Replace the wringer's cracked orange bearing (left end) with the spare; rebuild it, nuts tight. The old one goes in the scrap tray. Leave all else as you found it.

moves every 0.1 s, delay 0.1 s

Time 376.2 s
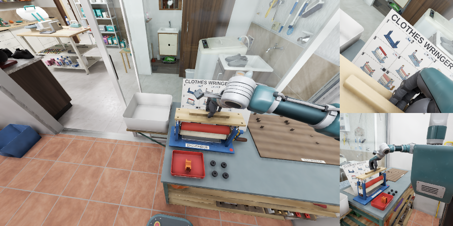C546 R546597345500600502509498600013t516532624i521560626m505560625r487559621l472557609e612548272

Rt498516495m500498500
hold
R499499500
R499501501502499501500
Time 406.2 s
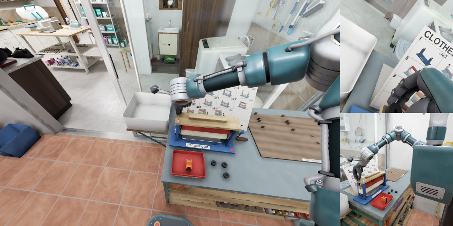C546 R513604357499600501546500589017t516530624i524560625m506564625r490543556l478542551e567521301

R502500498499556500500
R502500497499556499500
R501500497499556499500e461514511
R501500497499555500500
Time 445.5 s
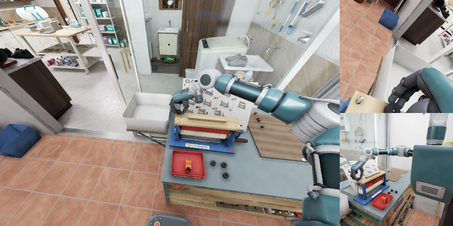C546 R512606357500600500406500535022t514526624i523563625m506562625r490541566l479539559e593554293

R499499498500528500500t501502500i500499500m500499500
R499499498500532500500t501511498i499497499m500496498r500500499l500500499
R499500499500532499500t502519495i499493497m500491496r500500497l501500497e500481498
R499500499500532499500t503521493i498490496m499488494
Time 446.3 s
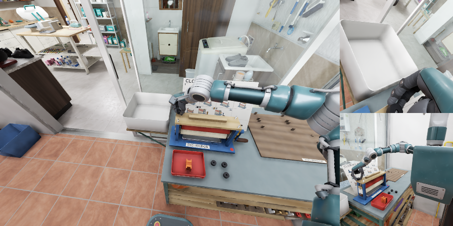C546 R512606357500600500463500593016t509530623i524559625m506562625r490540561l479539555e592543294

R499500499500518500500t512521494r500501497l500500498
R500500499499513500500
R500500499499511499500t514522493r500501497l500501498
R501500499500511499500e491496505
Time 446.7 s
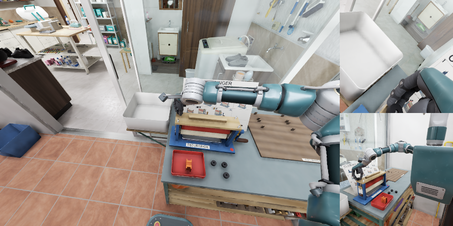C546 R512606357500600500486500599016t511530624i524557625m506563625r490541558l479539553e589542296

R501500499500511499500
R501500498500511500500t510521493i498493497m499485494r499501499l500501499
R500500499500499500500
hold
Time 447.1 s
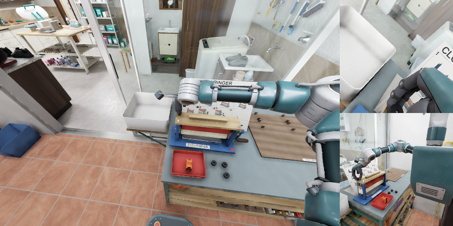C546 R512605357500600501499499600015t512530623i524557624m507564626r490542557l479540552e588541297

hold
R500500499t510521493m499484493r500501499l500501499
hold
R499500499500500500500
hold
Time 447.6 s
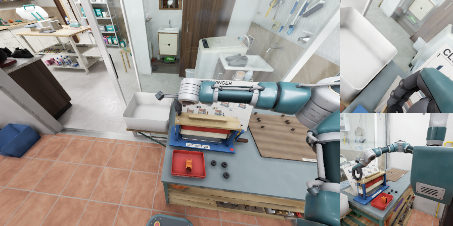C546 R512605357500600501493499600015t513530624i524557624m507563626r490543556l478542550e588541297

hold
hold
R499500499500500500500
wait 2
Rt511522493i498494498
hold
R499499499t506512497i499497499m499491497
R499499499500501500500t500501500i500499500m500499500
R500499499500502500500t499499500i500501500m500501500
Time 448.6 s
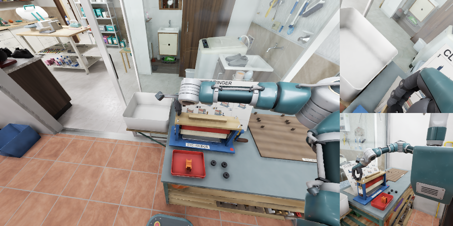C546 R512605357500600501493499600016t514529624i523557625m507563626r490543556l478542550e588541297

Rt500499500i500502500m500502500
Rt500498499m500502499
Rt500498500i500502500m500502500
Rt501492500i500511500m500507499r500499502l500499501
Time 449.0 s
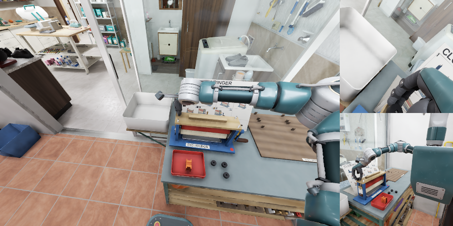C546 R512605357500600501494499600022t513527624i524560625m508566626r490543556l478542550e588541297

Rt501494501i500514500m499507500r500498506l501498505
Rt502496500i500513500r500499505l500498504
Ri500505500m499501500r500499503l501499506
R498496499i500500501r500498504
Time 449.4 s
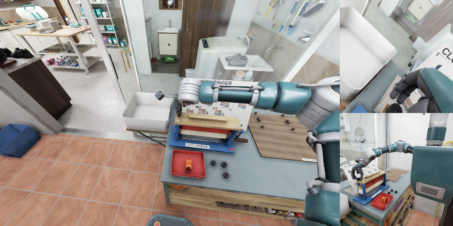C546 R512605357500600501494499600037t515521624i524574625m507573626r490541561l478540555e587541297

R498489499l501500504
R499481498500499500500l500500502
R500475497500497500500i500499500r500500502
R506475491500494500500l500500501
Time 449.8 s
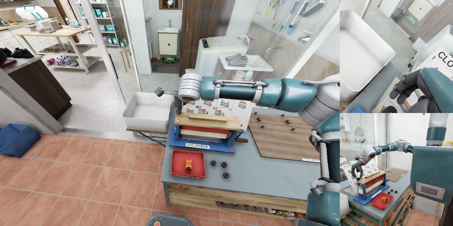C546 R512598356500600501493499600036t515521624i524573626m507572625r490539564l478539559e588538295

R516482481500491500500
R527491470500489500500r500501501e534496470
R534496462500488500500
R536499459500487500500
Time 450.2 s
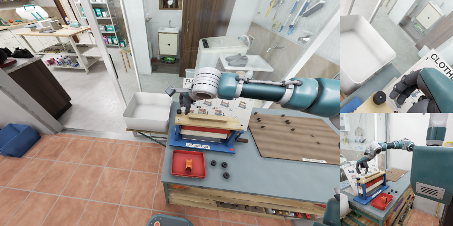C546 R522594346500600501478499598036t515521624i524572626m507572625r490540566l478539560e601537284

R537500458499486499500
R537500458499486499500
R536500458499486500500
R536503458500486500500
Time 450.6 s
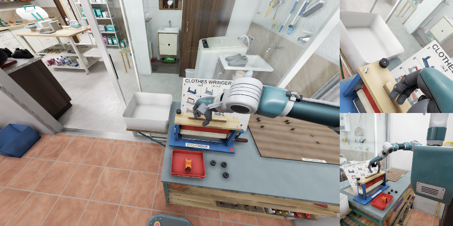C546 R537594329500600501459499591036t515521624i524572626m507572625r490540566l478539560e617542262

R536510460500486500500
R534520462499485499500
R530531467499485499500
R525539471499485499500
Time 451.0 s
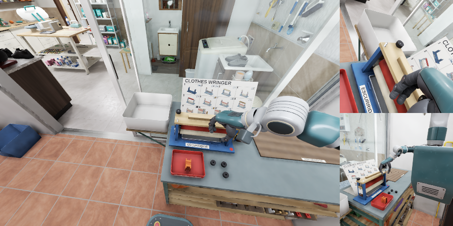C546 R552601314500600501441500581036t515521624i524572626m507572625r490540566l478539560e625550238

R521545475499486500500
R520547477500487500500
R520548478500487500500
R519546478500487499500
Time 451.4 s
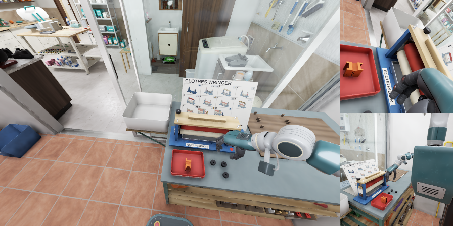C546 R561621304499600500427500568036t515521624i524572626m507572625r490540566l478539560e626555224

R518543479500487499500
R514536482500489499500
R510526487500492500500
R505515492
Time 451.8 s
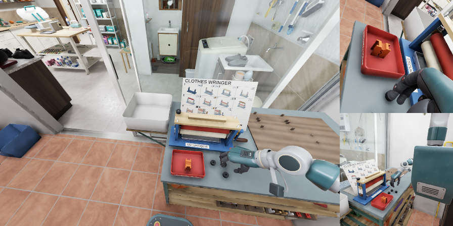C546 R567636297500600499417500556036t515521624i524572626m507572625r490540566l478539560e625557221

R502507496500498500500
hold
hold
hold
hold
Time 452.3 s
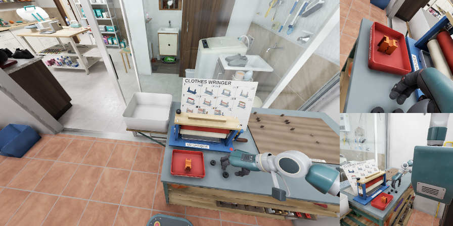C546 R568638296500600499416500554036t515521624i524572626m507572625r490540566l478539560e625557220

hold
R499498499
hold
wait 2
R497507499501500499500
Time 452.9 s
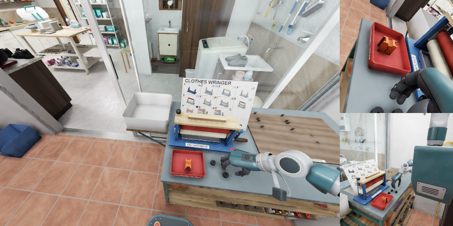C546 R568637296500600499416500554036t515521624i524572626m507572625r490540566l478539560e625557220

R495515498
R495524497
R496527498
R497524498
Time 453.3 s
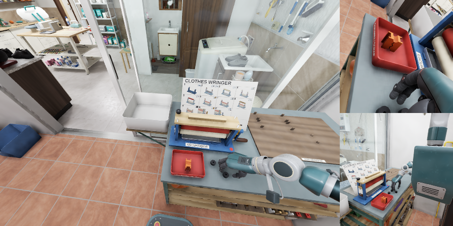C546 R567646296501600500416500554036t515521624i524572626m507572625r490540566l478539560e626558224

R498516499e501501509
R499508499501500500500e501499505
hold
hold
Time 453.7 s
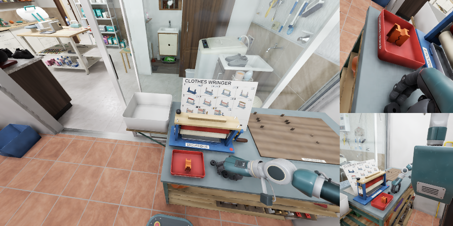C546 R567650295500600501416500554036t515521624i524572626m507572625r490540566l478539560e626558227

hold
Rt500502501i500496500m500497500
Rt500504501i500494500m500495500
Ri500494500m500495500
Rt500505500i500493500m500495500
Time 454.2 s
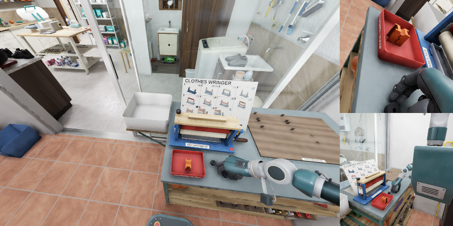C546 R567650295500600501416500554030t515523625i524568626m506569626r490540566l478539560e626558227

Rt500506500i500493500m500494500
Rt500506500i500493500m500494500
Rt500503500m500494500
Rt500503499m500499499
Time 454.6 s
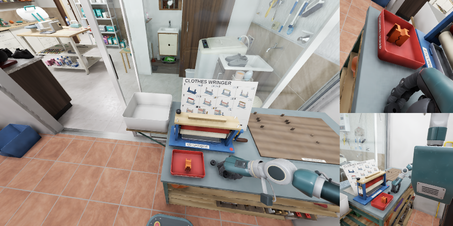C546 R567650295500600501416500554020t515527625i524562626m507563626r490540566l478539560e626558227

Rt501508497i499495498m500497498r500500499l501500499
Rt501514496i499494498m499496498r500500497l501500497
R498498499t502516495i498493497m499494497
R498492499t501515496r500500497
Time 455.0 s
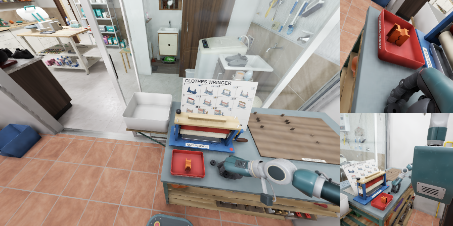C546 R567650295500600501416500554018t515528624i524561626m506562625r490540564l479540558e625558227

R498484499i498492497r500500497l501500498
R499472499500499500500m500494498l501500498
R499464500500497500500r500500497l500500498
R499462501500488500500r500500497l500500498
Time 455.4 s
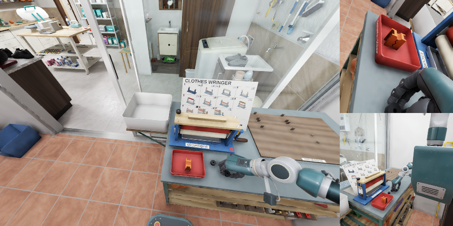C546 R567642295500600501415500553018t514529624i524561626m506562625r490540561l479540555e625557221

R500464504500477499500
R502461511499465499500r500501498l500501498
R504457517499456500500
R504453521499450500500e497486554
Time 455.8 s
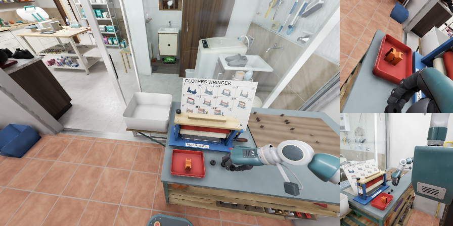C546 R568626298501600501402501519018t514529624i524561626m506562625r490540558l479540553e626555230

R505451523500448500500t502514497r500501498l500501498e492481561
R505451524500447500500e487480564
R506453524499447499500e482481562
R507459527499448499500t502514496r499502499e477482561
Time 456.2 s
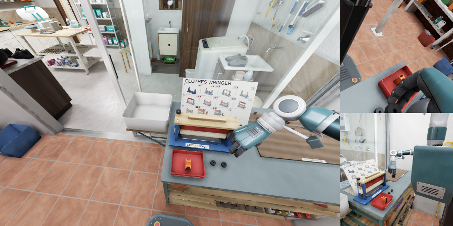C546 R571607307499600501414500448018t514529625i524561626m506562625r490541556l478541551e621548254

R509467532500448499500e472482559
R510477537500448499500e467479556
R510486540500450499500e462472551
R510493538500457498500e463473542
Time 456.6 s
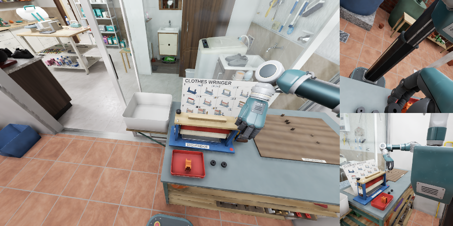C546 R575594321499600501471500404018t514529624i524561626m506562625r490543556l478541551e608538275

R509498533500465498500e468479531
R507502522500474498500e477487521
R504503513501482499500e486493512
R502502506501491499500
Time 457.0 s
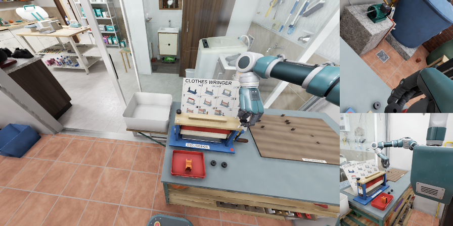C546 R579594333499600499516499401018t514529624i524561626m506562625r490543556l478541551e599532284

hold
hold
hold
R500507500
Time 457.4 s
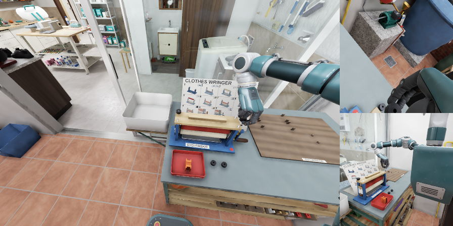C546 R580594334500600500521500402018t514529624i524561626m506562625r490543556l478541551e598532285

R501514500
R501515500
R500511499
R499506498
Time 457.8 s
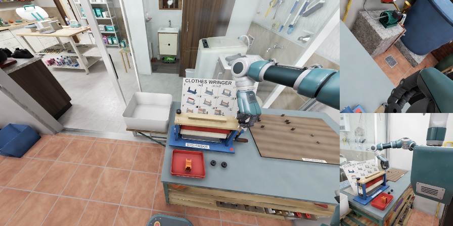C546 R580599334500600500521500402018t514529624i524561626m506562625r490543556l478541551e599534285

R498504497
R497503497
R497503497
R498503498
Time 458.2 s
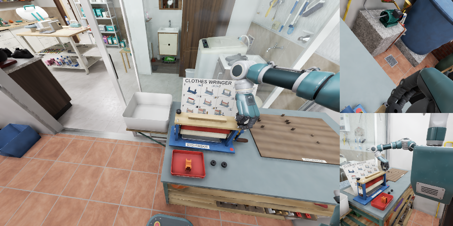C546 R580601334500600500521500402017t515529624i524560625m506562625r490543556l478541551e599535285

R499503499
R499502500
hold
hold
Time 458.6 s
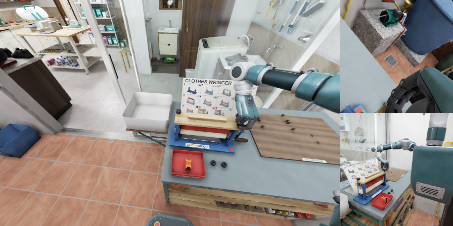C546 R580602334500600500521500402017t515529624i524560625m506562625r490543556l478541551e599536286

hold
hold
R499501499
R499503499500502500500t501515496m500492497
R498505499500506500500
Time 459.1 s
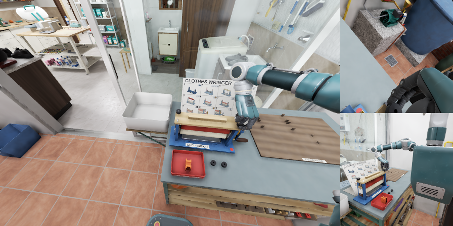C546 R580602334500600500521500402017t515529624i524560625m506562625r490543556l478541551e599536286

R498504499500510500500
R499502499500518500500e501501499
R499500500501528500500
R498500500500541500500
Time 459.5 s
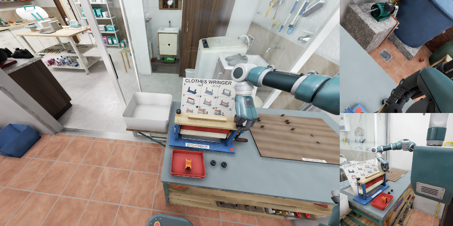C546 R580604334500600500501500400017t515530624i524560625m506563625r490543556l478541551e600537285

R499500500500550500500e515508486
R499500500500555500500
R499500500501556500500e524503471
R499500500501557501500
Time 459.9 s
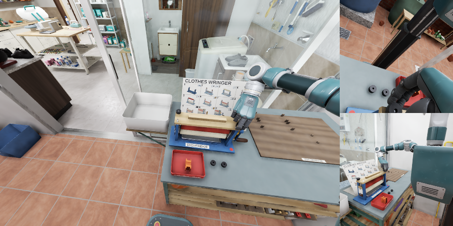C546 R580604334501600500436500423017t515530624i524561625m506563625r490543556l478541551e608540277

R500499500501557500500
R500499501500556500500
R500499501501556500500
R501499501501557500500
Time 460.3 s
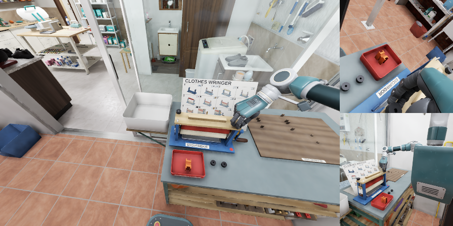C546 R580605334501600499400500492017t516530624i524561626m506563625r490543556l478541551e618542260

R501499500501556500500
R501499501501551500500t499513496i498490497e511500460
R501499501502545500500
R501499500502541500500
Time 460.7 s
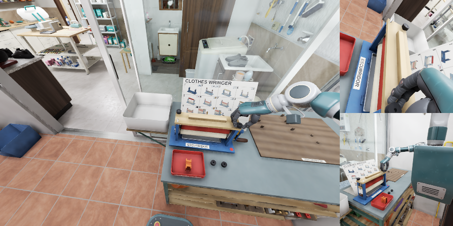C546 R580604334500600499422501563017t516530624i524562626m506563625r490543556l478541551e623542244

R501499500501539500500
R501499500500538499500e503508488
R500499500500538499500e502514496
R501499500500540499500e502513500
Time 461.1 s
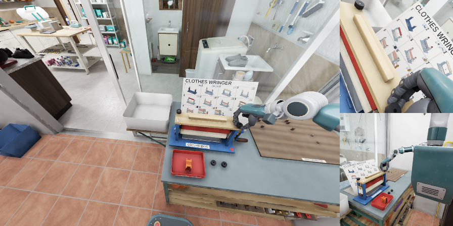C546 R580604334499600499467500594017t516530624i524561626m506563625r490543556l478541551e625545239

R501499499500541499500t499514496i499492498
R501499499500545498500
R501500499500550499500
R500500499500553499500
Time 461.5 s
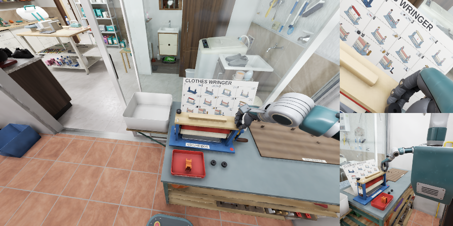C546 R580604334499600500527501596017t516529624i525560626m506562625r490543556l478541551e623544246

R500500499499555499500
R500500499499556499500
R500500499499557499500
R500500498499556499500e474495546
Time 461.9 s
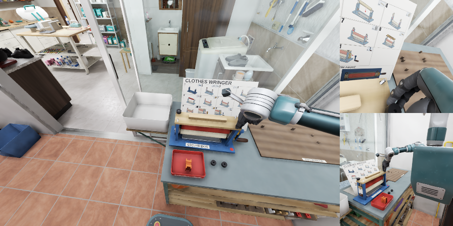C546 R580604334499600501587500549017t515529625i524559626m506562625r490543556l478541551e615541266

R499501498499556500500e472488541
R499501498499556500500e470478535
R499501498499556500500e471478529
R498500498499548500500e476484522
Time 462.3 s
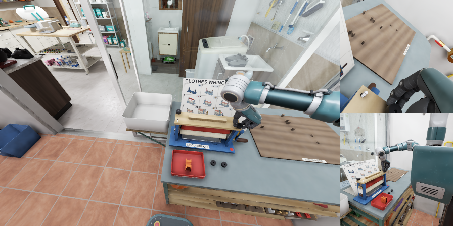C546 R580604334500600501596500471017t514529625i524559625m506562625r490543556l478541551e603534280

R498500498499535500500e485491513
R498500499500524500500
R497501498500520500500e487487508
R497502498500519501500e472464510
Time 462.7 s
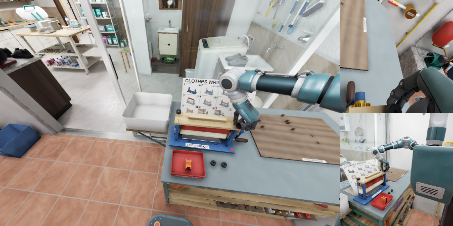C546 R580604334501600500572500430017t514529625i524559625m506562625r490543556l478541551e598530285

R497501499500519501500e462455511
R498500499500513500500e473472507
Rt502516496i498495498
hold
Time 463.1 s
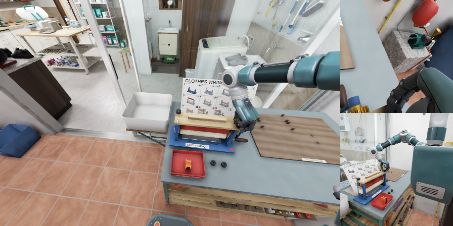C546 R580604334501600500554499416017t514529624i524559626m506562625r490543556l478541551e588518287

hold
R499499499500500500500
hold
hold
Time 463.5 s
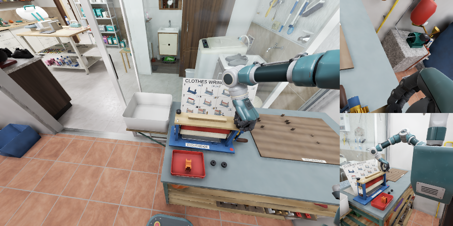C546 R580604334500600500554499416017t515529625i524560625m506562625r490543556l478541551e587518287

hold
R498500499501493500500t501510498i499496499m500495498e505504498
R498501499501486500500t500502500i500499500m500499500e509506497
R498501499500476501500t500499500i500501500m500501500e513508494
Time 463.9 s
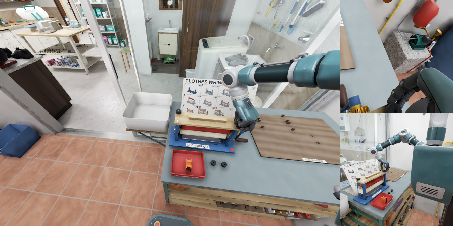C546 R580604334501600500561500421018t516529625i524561626m506563625r490543556l478541551e589518287

R498501499500467500500t499499500i500501500m500502500e515507491
R498501499500457500500t499498500i500502500m500502500e521509486
R499500499501449500500t499498500i500502500m500503500e528513480
R499499499501445500500t499496499i500507499m500505500r500499502l500499501e534518473
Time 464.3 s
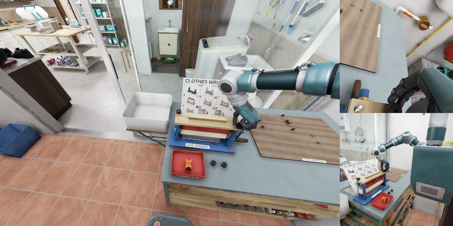C546 R580605334500600500595500467023t515526625i524564626m506565626r490543556l478541551e598522281

R499499499501445500500t500498499r501497503l501497503e537523468
R499499499501445500500i500504500m500502500r500498506l501498505e537526463
R499499499501445499500i500501500r500499504e536528457
R499499499501445499500r500500503l500500503
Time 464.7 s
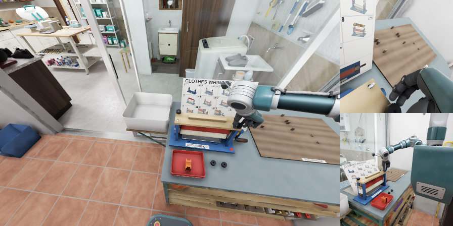C546 R580605334500600500590500544029t515525624i524569626m506569625r490540561l479539555e612532266

R498499499501445500500r500500502l500501503e530529448
R499498499501445500500r500500502
R500499499501446500500r500500502l500500502
R500499500501450500500r500500502
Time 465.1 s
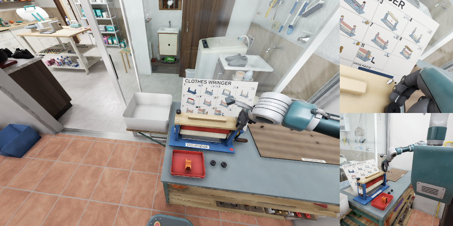C546 R580605334501600499532501595029t515525624i524569625m506569625r490540563l478540558e622542247

R499499500501455501500r500500502l500500501
R499499500501458501500r500500502l501500501
R499499500501460501500
R499499500501461501500
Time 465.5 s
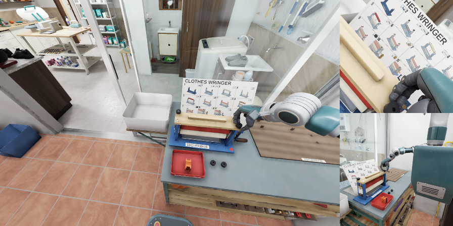C546 R580605334501600500471500596029t515525624i524569625m506568625r490540565l479539559e624546239

R499499500500461501500
R499500500500460500500e499508512
R498500500500459500500e498512518
R499500499500454500500
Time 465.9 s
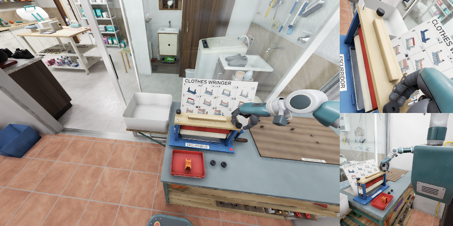C546 R580605334501600500424501565029t515525624i524569625m506568625r490540566l479539559e624549244

R498499499500448500500
R498500500500445500500
R498500500500444500500e482499547
R498500499500444500500
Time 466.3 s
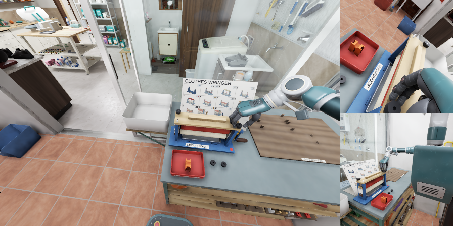C546 R580605334500600500400500495029t515525624i524569625m506568625r490540566l479539559e618550260

R498499499501445499500e476497547
R498501498500445499500e474494543
R499499498500445498500
R500499499500444498500e475494532
